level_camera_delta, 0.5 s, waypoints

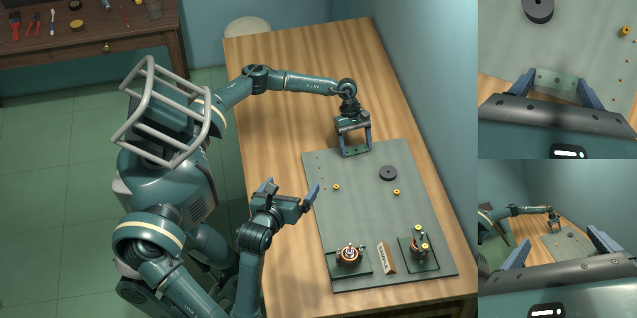R 11 1203 965, 43 25 87, 90 -21 -39, 110. L 236 1605 1430, 12 87 -47, -97 0 -25, 81. Base. Camera 1635, -7 75 66, 100 10 0

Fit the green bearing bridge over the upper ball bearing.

R500500500 L490460440501500500490 B500500500
